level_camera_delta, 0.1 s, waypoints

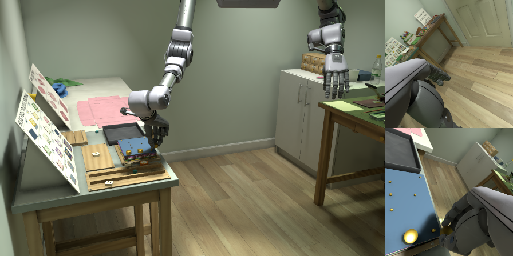R -146 533 1322, 0 100 0, 43 0 90, 13, tips 15 33 124, 22 60 126, 5 61 125, -12 42 56, -28 40 51. L 500 329 1331, 0 100 0, 17 0 98, 96, tips 15 12 123, 26 -105 124, 5 -106 125, -16 -106 122, -40 -102 103. Base. Camera 595, 0 33 94, 100 0 0

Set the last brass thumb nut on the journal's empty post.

R498502502500500501487t501513496i499491497m500493497r500501500l500499501 B500500500
